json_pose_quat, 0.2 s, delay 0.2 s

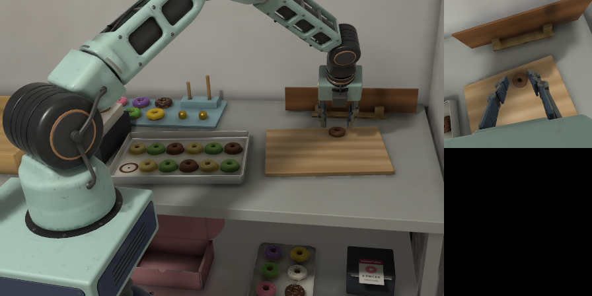R 663 -355 56, 51 6 -86, 9 -100 -1, 52. Camera -559 -437 664, 83 27 -49, 26 -96 -8
{"arm": {"position": [0.663, -0.355, 0.056], "rotation": [0.018, -0.963, -0.044, -0.264], "gripper": 0.052}}

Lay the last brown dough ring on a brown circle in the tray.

{"arm": {"position": [0.665, -0.357, 0.039]}}
